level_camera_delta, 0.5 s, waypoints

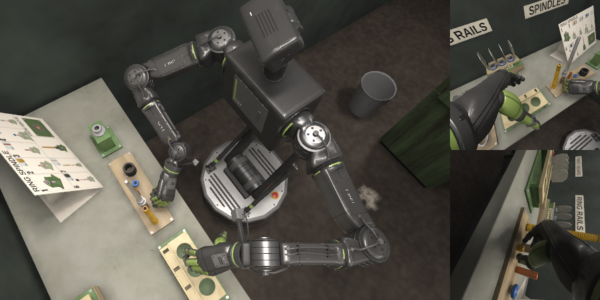R -212 1174 314, -71 68 -20, 27 0 -96, 16, tips 15 25 124, 15 68 125, 6 43 75, -10 41 66, -21 39 59. L -13 915 121, -19 90 40, 90 0 43, 96, tips 15 12 123, 21 -106 124, 4 -106 125, -13 -107 122, -28 -104 102. Base. Camera 2005, 4 91 41, 100 -5 0

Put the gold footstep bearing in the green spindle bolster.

R499501499500500500492t500506500i500496500m500500500r500500500l500500500 L500500500
